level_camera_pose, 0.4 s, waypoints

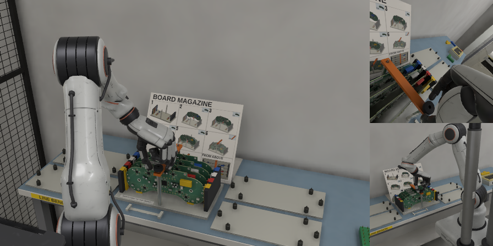R -96 756 1174, 0 100 -2, 100 0 -6, 22, tips 21 36 176, 21 97 178, 9 61 105, -14 57 93, -30 56 84. Base. Camera 920, -1 45 89, 100 1 0
R476689544500600498600500494022t500500500i500500500m500500500r500500500l500500500 B500500500

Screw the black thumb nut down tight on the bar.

R476689543500600499581500559017t500503500i500496500r500500499l501500499
